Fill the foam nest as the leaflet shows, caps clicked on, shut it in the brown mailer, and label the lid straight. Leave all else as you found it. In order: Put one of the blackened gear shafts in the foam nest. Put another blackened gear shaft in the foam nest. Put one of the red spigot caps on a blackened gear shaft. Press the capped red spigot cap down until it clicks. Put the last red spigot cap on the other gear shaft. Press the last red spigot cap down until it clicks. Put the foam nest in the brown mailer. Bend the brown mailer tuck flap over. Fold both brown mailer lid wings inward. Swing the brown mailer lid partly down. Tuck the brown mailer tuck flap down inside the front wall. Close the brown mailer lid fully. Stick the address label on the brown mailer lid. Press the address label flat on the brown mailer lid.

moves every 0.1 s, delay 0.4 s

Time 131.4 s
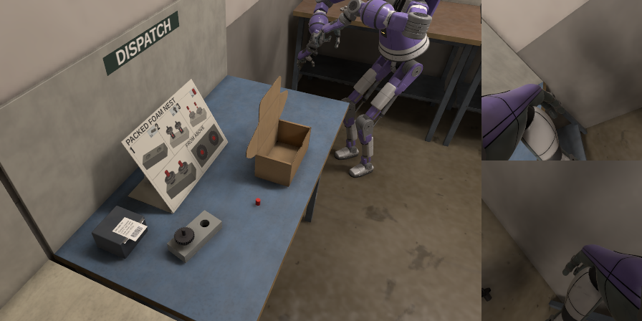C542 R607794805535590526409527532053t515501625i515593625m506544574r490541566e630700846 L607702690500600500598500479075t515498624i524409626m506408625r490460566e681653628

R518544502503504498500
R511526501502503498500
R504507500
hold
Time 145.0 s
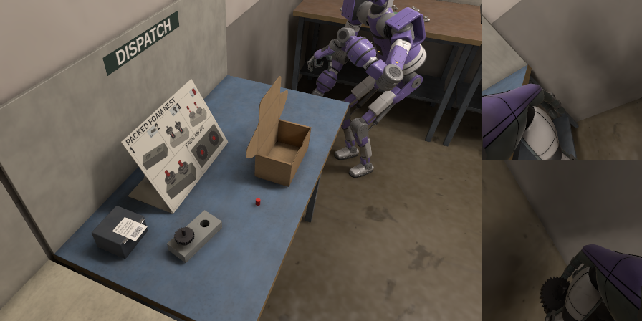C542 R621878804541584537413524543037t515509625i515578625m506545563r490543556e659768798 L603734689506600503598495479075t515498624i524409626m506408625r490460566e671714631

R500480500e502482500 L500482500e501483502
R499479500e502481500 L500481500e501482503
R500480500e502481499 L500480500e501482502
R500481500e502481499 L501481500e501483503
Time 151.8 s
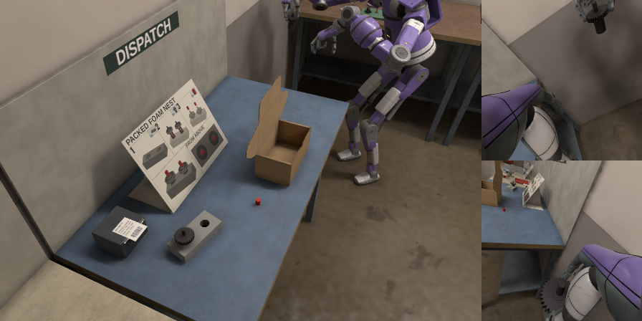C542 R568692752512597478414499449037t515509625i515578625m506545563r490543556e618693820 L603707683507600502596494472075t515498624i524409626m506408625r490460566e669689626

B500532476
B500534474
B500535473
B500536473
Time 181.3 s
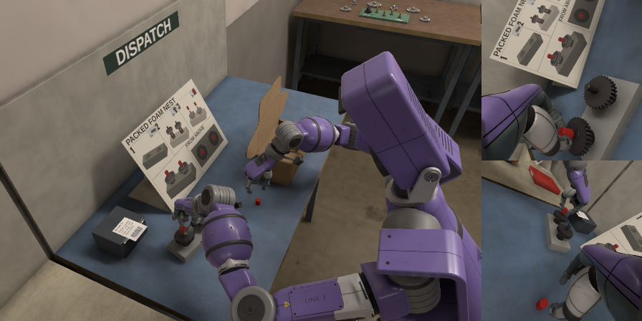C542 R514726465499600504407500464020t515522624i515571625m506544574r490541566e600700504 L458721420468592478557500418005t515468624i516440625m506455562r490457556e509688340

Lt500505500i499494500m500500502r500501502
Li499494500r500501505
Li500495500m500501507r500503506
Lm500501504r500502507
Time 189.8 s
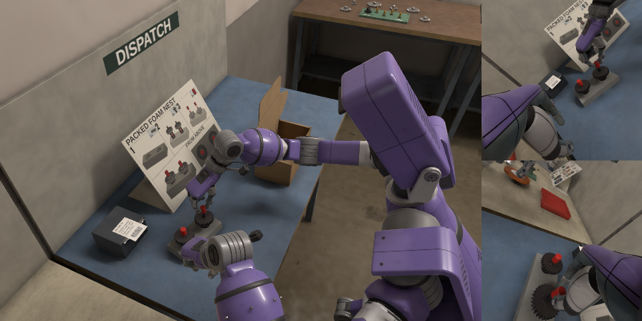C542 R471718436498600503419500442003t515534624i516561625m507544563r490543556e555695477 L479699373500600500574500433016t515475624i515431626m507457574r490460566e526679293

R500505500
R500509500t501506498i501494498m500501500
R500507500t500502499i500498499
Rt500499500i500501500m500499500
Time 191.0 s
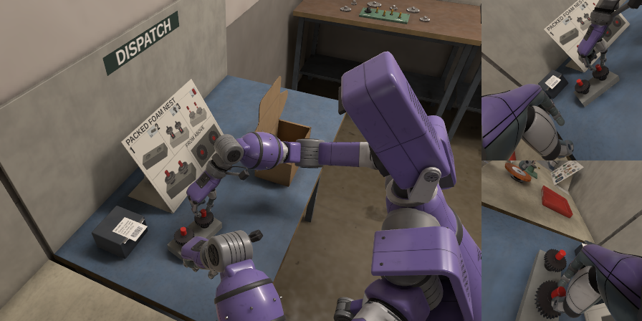C542 R471722436498600503419500442007t515532624i516563625m507544563r490543556e556697476 L479699373500600500574500433016t515475624i515431626m507457574r490460566e526679293

R500488500m500500502r500499504
R499480499m500500502
R491486493m500500502r500500501
R484497488r500500501
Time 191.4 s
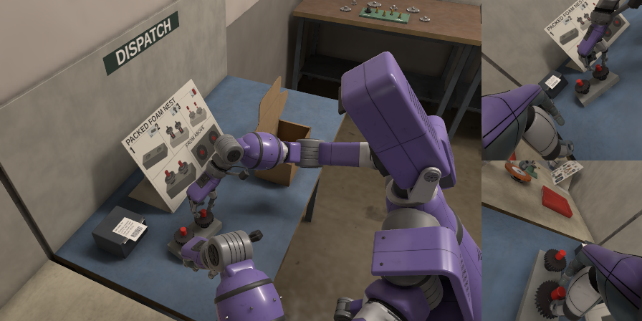C542 R471722436498600503419500442014t515526624i515568625m507543569r490541561e556697476 L479699373500600500574500433016t515475624i515431626m507457574r490460566e526679293

R488505491m500500502
R495509497
R499510500
R501511501e503503503
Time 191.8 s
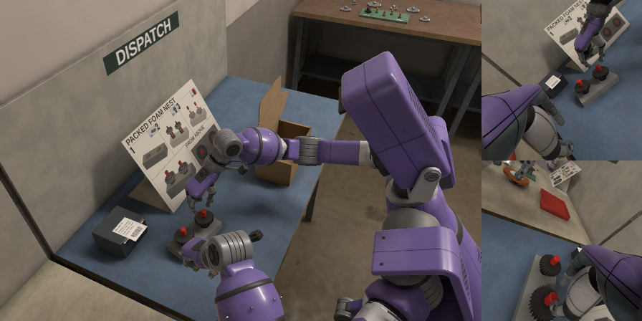C542 R470716435498600503419500442015t515526624i515569625m507543572r490540565e553693475 L479699373500600500574500433016t515475624i515431626m507457574r490460566e526679293

R500512501
Rt500499501
hold
Rt500499501
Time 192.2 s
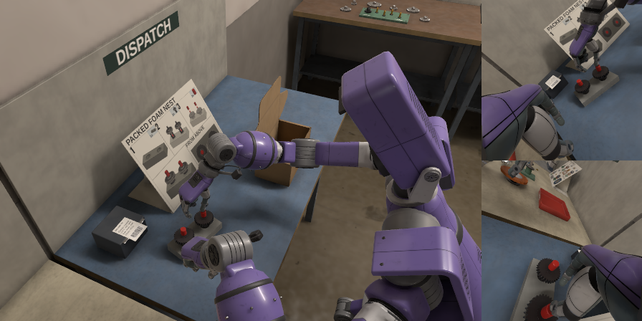C542 R466718433497600503419500442015t515526624i515569625m507543574r490540566e551693472 L479699373500600500574500433016t515475624i515431626m507457574r490460566e526679293

R500509501 L498501503t500503500i500497500
R500498501 L494506517500499500500t500509500i500492500
R500484502500502500500 L490511533500498500500t500514500i500487500e481508527
R495469506500508500500 L488512542500498500500t500517500i500484500
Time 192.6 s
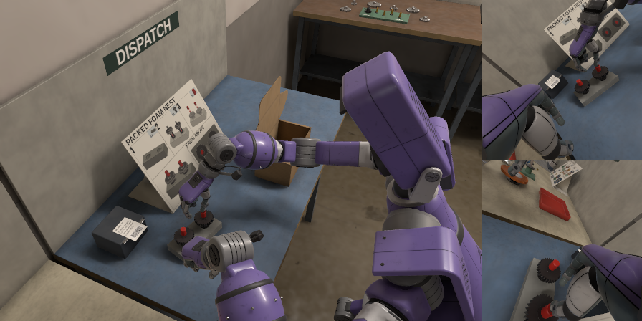C542 R466718433498600504419500442015t515526624i515569625m507543574r490540566e551692472 L479699372500600500574500433016t515475624i515431626m507457574r490460566e526679293

R492461511501514499500 L488512544t500518500i500483500
R489459516501515498500 L489512544501499500500t500518500i500482500
R487457520501515499500 L488512545501498500500t500515500i500485499
R487457523501514499500 L488513546
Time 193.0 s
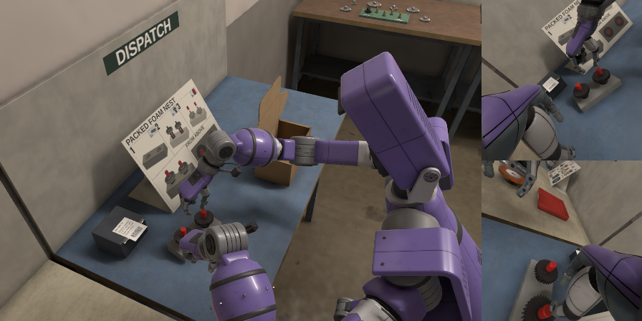C542 R466713434499600504417501444016t515525625i515569625m507543574r490540566e551691473 L476703382500600500575500434031t515485624i515421626m507457574r490460566e522681299

R487457524500513500500 L489512546500499501500
R488458526499514501500 L489511545500499501500
R489463527499515501500 L489512543500498501500
R491478524498516502500 L490512539500498501500
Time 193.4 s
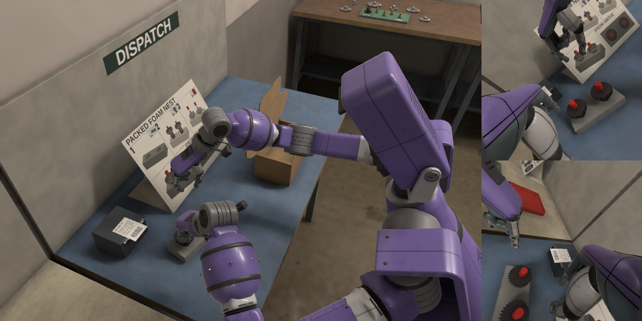C542 R461695441502600505407503464016t515525625i515569625m507543574r490540566e546679471 L471708402501600501577500436064t515507624i515399625m506457574r490460566e513686317

R494494520497516503500 L492511531500498501500
R497501512498511502500 L496508517
R499501504 L499502505
hold
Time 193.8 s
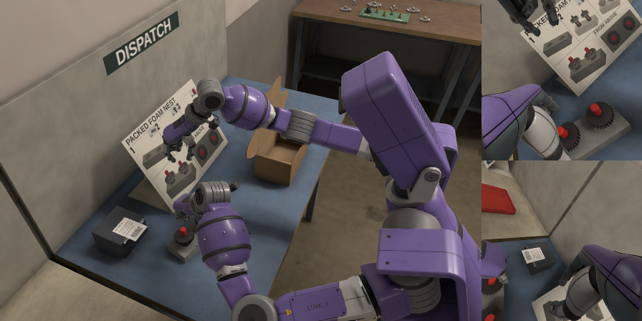C542 R456678452502600503401503486016t515525625i515569625m507543574r490540566e543664469 L466713421501600500578499437066t515508624i515398625m506457574r490460566e509687336

R500500499
hold
Lt500501500i501500500m499500505r500500501
Lt500502500i503498500m499497521r500502513
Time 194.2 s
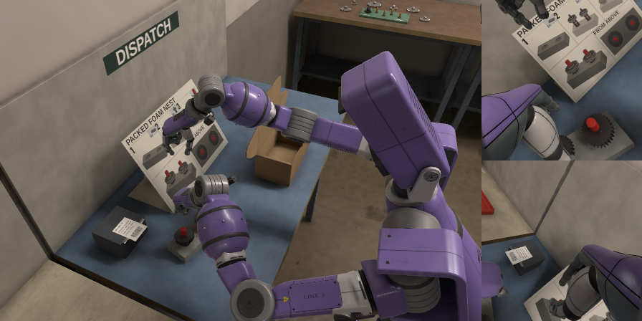C542 R455678457500600500400500499016t515525625i515569625m507543574r490540566e544664470 L464715427500600500579500439066t515508624i515398625m506457574r490460566e509688345

Lt500503499i505497499m498476542r498488541
Lt500503499i505496499m498445544r497456553
Lm499448528r497439540
Lm500461509r500451515
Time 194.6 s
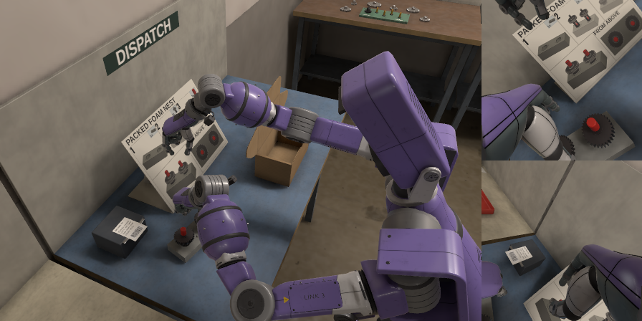C542 R455678457500600500400500498016t515525625i515569625m507543574r490540566e544664470 L464715427500600500579500439066t515509624i516399625m506457577r490460567e509688345

Lm500483500r501472500
Lr500487498
Lr500493499
hold
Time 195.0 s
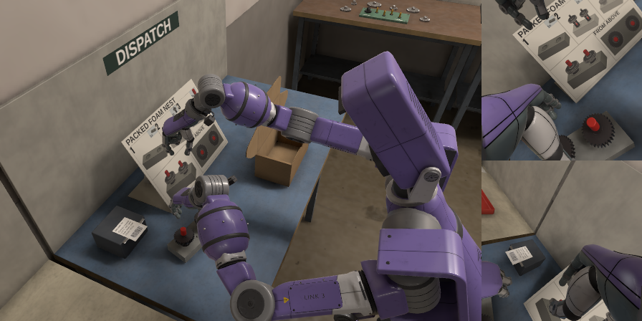C542 R455678457500600500400500498016t515525625i515569625m507543574r490540566e544664470 L464715427500600500579500439096t515512623i521394624m504405626r487412624e509688344

hold
hold
hold
hold
hold
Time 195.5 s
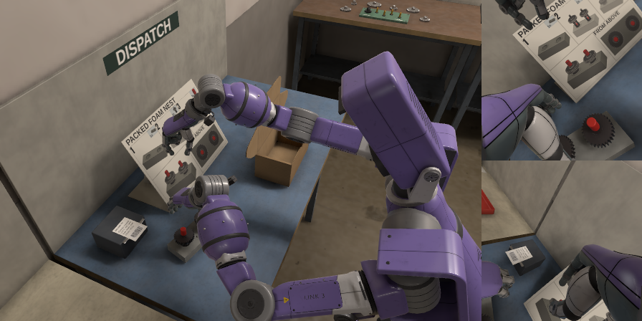C542 R455678457500600500400500498016t515525625i515569625m507543574r490540566e544664470 L464715427500600500579500439096t515512623i521394624m504394625r488393622e509688344

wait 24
L500513501t500495501i500505501m500505500r500505500e501503498
L500525502
L500528501t500496501m500501500r500505500
L500525501m500502500
L500524500
L500523500
L501524500
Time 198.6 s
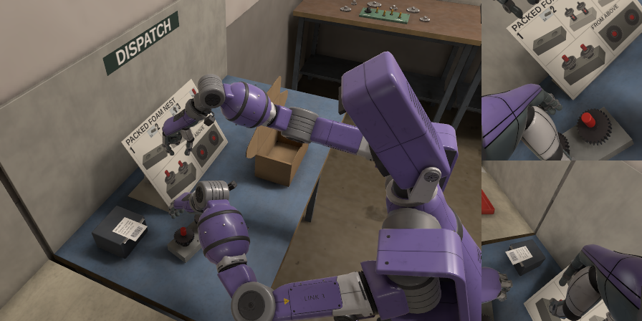C542 R455678457500600500400500498016t515525625i515569625m507543574r490540566e544664470 L464722428500600500579500439094t515508624i521399625m504398625r488398622e509690344

L500522500
L500514500
hold
hold
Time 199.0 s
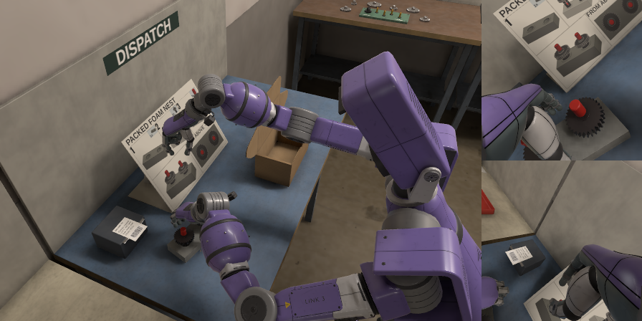C542 R455678457500600500400500498016t515525625i515569625m507543574r490540566e544664470 L464733428500600500579500439093t515507624i521399625m504399625r488399622e512695344

Lt500497500i500503500m500503500r500502500
Lt500495500i500506500m500505500r500504500
Lt500495500m500505500r500504500
Lt500495500i500505500m500505500r500504500
Lt500495500i500505500m500505500r500504500
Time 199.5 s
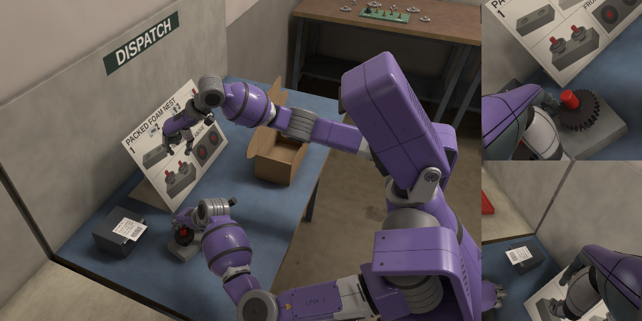C542 R455678457500600500400500498016t515525625i515569625m507543574r490540566e544664470 L464737428500600500579500439092t515507624i521400625m504400625r488399622e513698344

Lt500495500i500506500m500505500r500504500
Lt500495500i500505500m500505500r500504500
Lt499500500i500501500m500505500r500504500
Lt500498500i500502500m500501500r500506500
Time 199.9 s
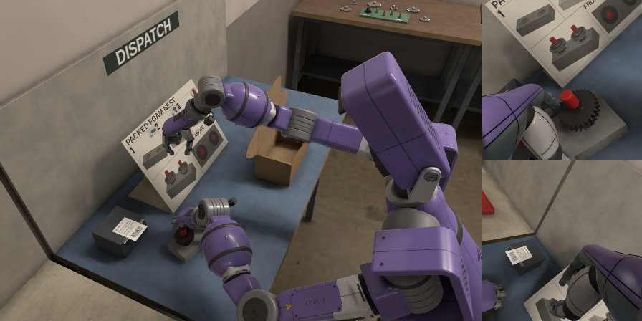C542 R455678457500600500400500498016t515525625i515569625m507543574r490540566e544664470 L464737428500600500579500439079t515500624i521407625m504406625r488404622e513698344

Lt500483500i500509500m500504500r500507500
Lt501468498i499518500m500508500r500505500
Lt502457494i499523499m500512499r500505500
Lr500506500
Lt503459492i500524497m500512498
hold
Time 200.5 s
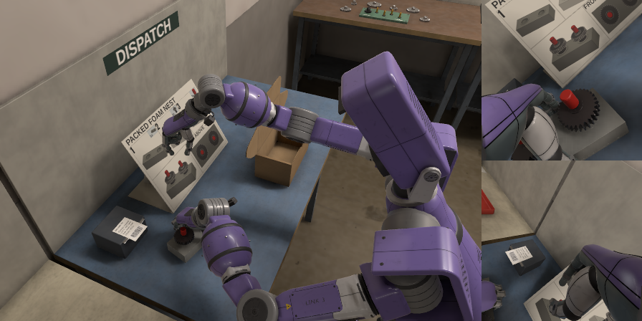C542 R455678457500600500400500498016t515525625i515569625m507543574r490540566e544664470 L464737428500600500579500439073t515498624i521411625m504410625r488411622e513698344

hold
L500492500
L501483500
L502475498501500501500
L505472496501501501500e495488491
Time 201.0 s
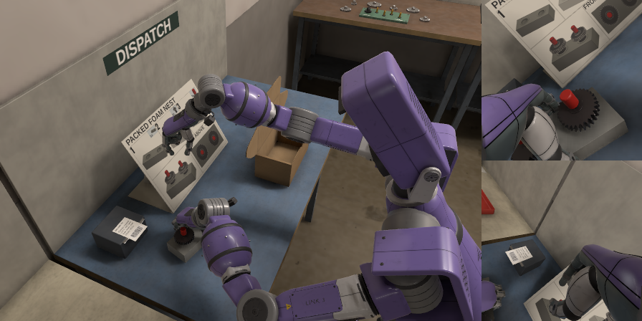C542 R455678457500600500400500498016t515525625i515569625m507543574r490540566e544664470 L464737428500600500579500438069t515496625i521412625m504412625r488411622e513698344

L512468489501502501500
L520467483501503500500
L525466477501502500500t500458492
L528466473500502500500
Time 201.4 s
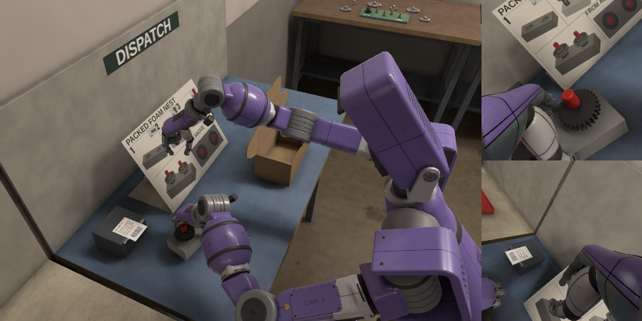C542 R454678457500600500400500498016t515525625i515569625m507543574r490540566e544664470 L465733427500600500579500438069t517496625i521412625m504412625r488412622e512696343

L530465472500502500500
L529465472500502499500
L529465472e502484474
L528467473499501499500e502483476
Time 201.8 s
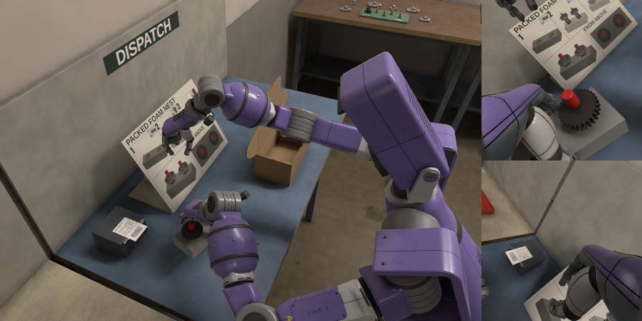C542 R455678457500600500400500498016t515525625i515569625m507543574r490540566e544664470 L472721421499600501577502436070t517496625i521412625m504412625r488412622e511692334

L525470474499502499500e502484479
L521476478498502499500e502488483
L512485488e500493492
Lt499458492m501512498e500497498
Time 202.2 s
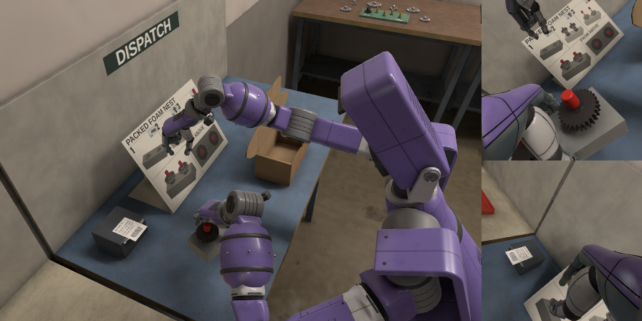C542 R455678457500600500400500498016t515525625i515569625m507543574r490540566e544664470 L487705407499600502575502434070t516496625i521412625m504412625r488412622e512688322

L500497500
hold
hold
B500498500
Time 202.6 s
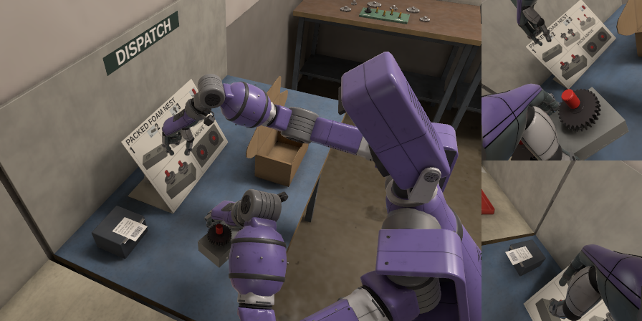C542 R455678456500600500400500498016t515525625i515569625m507543574r490540566e544664470 L494698399499600500574501432070t516496625i521412625m504412625r488412622e514683315

B499495499
B499491499
B498488498
B497484498
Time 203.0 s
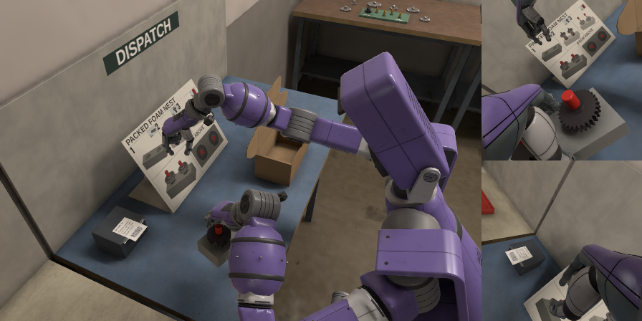C542 R455678457500600500400500498016t515525625i515569625m507543574r490540566e544664470 L494698399500600500574500432070t515496625i521412625m504411625r488411622e513683315

B497481497
B497478497
B496475496
Lt502458492i499524497 B496473496
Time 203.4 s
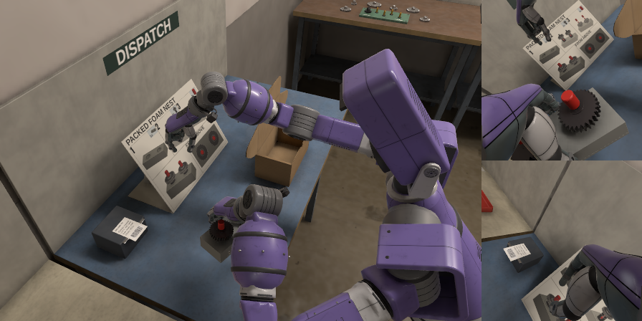C542 R456678460500600500400500499016t515525625i515569625m507543574r490540566e545664473 L495698403500600500574500432070t515496624i521412625m504411625r488411622e515683318

B496470496
B495468496
B495467495
B495465495
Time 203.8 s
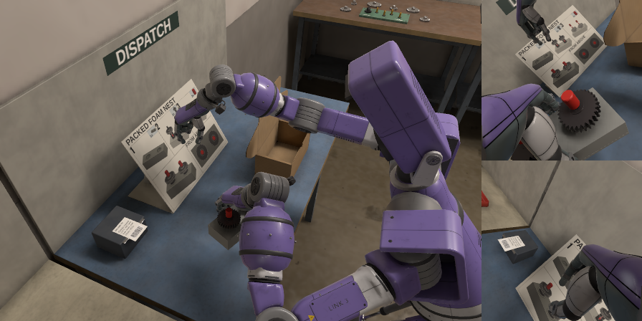C542 R462678470500600500400500500016t515525625i515569625m507543574r490540566e551664482 L500698412500600500573500432070t515496624i521412625m504411625r488411622e519683328

B494464495
B494462495
B494462495
B494461494
